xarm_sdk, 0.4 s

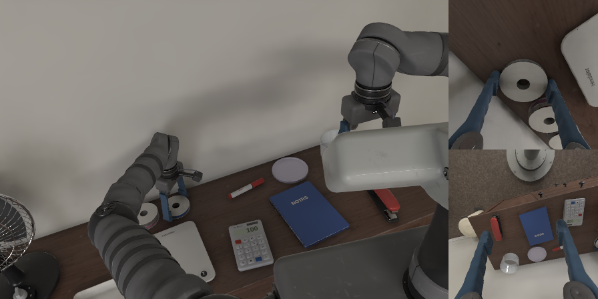R 400 -115 1128, 0 0 -100, -8 100 0, 124. L 676 354 817, 5 9 -99, -84 54 0, 89. Camera -139 200 1677, 77 -3 -64, -16 -98 -14
right.set_servo_cartesian([399.5, -115.1, 1127.9, 180.0, 0.0, -175.1])
right.set_gripper_position(850)
left.set_servo_cartesian([675.6, 354.2, 816.7, 179.9, 5.8, -122.9])
left.set_gripper_position(610)

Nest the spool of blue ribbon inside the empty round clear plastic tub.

right.set_servo_cartesian([416.9, -110.5, 1123.8, 177.9, 1.1, -176.1])
right.set_gripper_position(795)
left.set_servo_cartesian([675.8, 349.2, 836.3, 180.5, 5.0, -122.9])
left.set_gripper_position(535)
